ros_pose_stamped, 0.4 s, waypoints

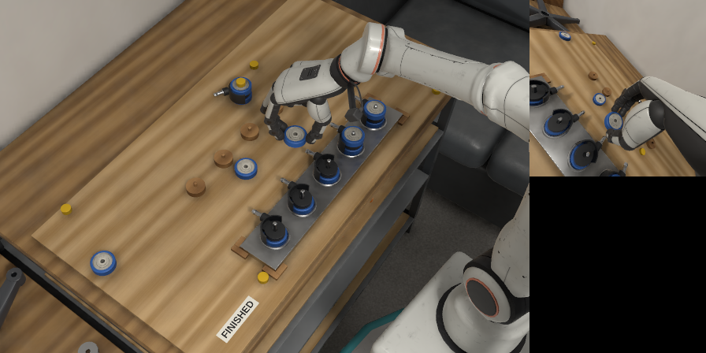R 564 -20 119, 2 0 -100, 89 45 2, 42, tips 22 35 177, 33 97 178, 9 98 178, -15 60 79, -31 59 72. Base. Camera 5 650 1190, 40 -41 -82, -72 -69 -1
pose: {position: {x: 0.5643, y: -0.0199, z: 0.1191}, orientation: {x: 0.526, y: 0.850, z: 0.007, w: 0.009}}
gripper: {position: 0.0416}
thumb: {thumb_x: 0.0216, thumb_y: 0.0346, thumb_z: 0.1767}
index: {index_x: 0.0333, index_y: 0.0972, index_z: 0.1781}
middle: {middle_x: 0.0087, middle_y: 0.0978, middle_z: 0.1781}
ring: {ring_x: -0.0146, ring_y: 0.0604, ring_z: 0.0794}
little: {little_x: -0.0312, little_y: 0.0593, little_z: 0.0721}
base: {forward: 0.0000, left: 0.0000, turn_left: 0.000}

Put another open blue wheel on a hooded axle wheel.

pose: {position: {x: 0.4987, y: -0.0535, z: 0.1294}, orientation: {x: 0.518, y: 0.855, z: 0.000, w: 0.000}}
gripper: {position: 0.0269}
thumb: {thumb_x: 0.0224, thumb_y: 0.0497, thumb_z: 0.1733}
index: {index_x: 0.0324, index_y: 0.0902, index_z: 0.1767}
middle: {middle_x: 0.0085, middle_y: 0.0890, middle_z: 0.1752}
ring: {ring_x: -0.0149, ring_y: 0.0608, ring_z: 0.0789}
little: {little_x: -0.0305, little_y: 0.0592, little_z: 0.0721}
